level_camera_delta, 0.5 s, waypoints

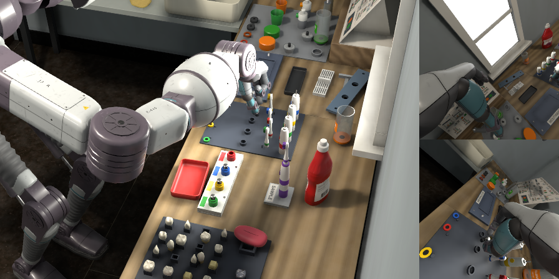R 109 1224 1450, 19 98 -9, 38 1 93, 9, tips 21 37 153, 23 79 154, 9 54 93. L 239 951 1745, 0 100 0, -83 0 55, 119, tips 21 13 152, 30 -130 154, 6 -130 154. Camera 1269, -1 68 73, 100 2 0

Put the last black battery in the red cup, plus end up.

R501501500500500500493t500506500i500496500m500500500 L500500500
